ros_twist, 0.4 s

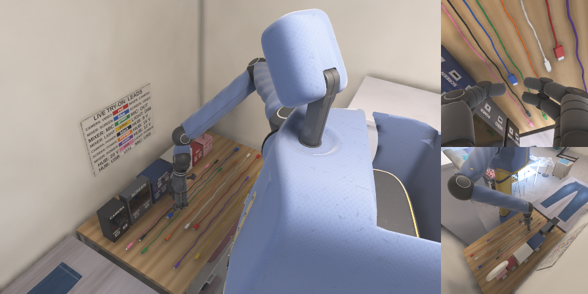R 542 -436 86, 12 10 -99, -68 74 -1, 29, tips 0 -27 159, 15 25 160, -15 25 160. Base. Camera 96 514 1234, 19 -76 -61, -96 -28 4

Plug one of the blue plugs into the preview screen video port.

twist: {linear: {x: 0.041, y: 0.010, z: -0.049}, angular: {x: -0.09, y: 0.08, z: 0.68}}
gripper: {position: 0.029}
thumb: {thumb_x: 0.000, thumb_y: 0.000, thumb_z: 0.000}
index: {index_x: 0.000, index_y: 0.000, index_z: 0.000}
middle: {middle_x: 0.000, middle_y: 0.000, middle_z: 0.000}
cmd_vel: {linear: {x: 0.000, y: 0.000}, angular: {z: 0.000}}
